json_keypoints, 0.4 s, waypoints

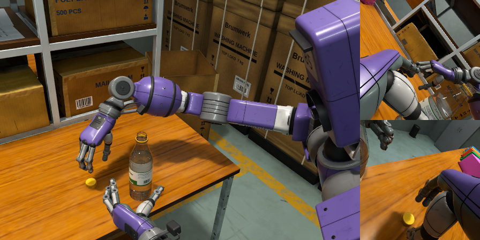R 693 -62 74, 5 11 -99, 39 91 12, 50, tips 15 14 124, 24 79 126, 6 80 125, -10 40 67. L 546 56 126, 8 -100 -1, -100 -8 0, 96, tips 15 12 123, 21 -106 124, 4 -106 125, -13 -107 122. Camera 400 607 708, 8 -83 -55, -98 -16 9
{"right": {"points": [687.5, -75.3, 193.2, 679.4, -94.1, 69.9, 706.5, -29.9, 78.3], "thumb": [15.1, 14.3, 124.4], "index": [23.9, 79.3, 125.6], "middle": [6.0, 79.7, 125.4], "ring": [-10.1, 40.0, 66.5]}, "left": {"points": [535.8, 175.3, 126.8, 488.1, 50.9, 126.3, 603.7, 60.6, 126.1], "thumb": [15.1, 12.0, 123.1], "index": [21.1, -105.7, 124.2], "middle": [4.0, -106.2, 125.3], "ring": [-12.5, -106.9, 121.5]}}

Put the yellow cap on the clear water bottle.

{"right": {"points": [689.7, -72.6, 189.7, 682.2, -90.2, 66.5, 708.4, -28.4, 74.6], "thumb": [15.2, 16.3, 124.4], "index": [23.9, 77.3, 125.6], "middle": [6.0, 77.7, 125.4], "ring": [-10.1, 40.0, 66.6]}, "left": {"points": [535.9, 175.2, 127.3, 488.5, 50.6, 126.6, 604.0, 60.7, 126.6]}}
